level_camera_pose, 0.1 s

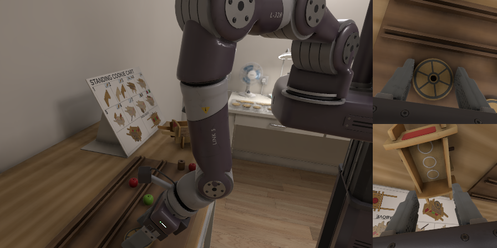R 28 294 970, -39 91 -14, 32 -1 -95, 53. L -75 405 434, -63 76 16, 24 -1 97, 64. Base. Camera 432, 2 33 94, 100 -7 0
R507574493461591486532499405053 L481601358437576516524499597064 B500500500

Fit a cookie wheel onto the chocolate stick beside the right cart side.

L481600358437576516525501597060
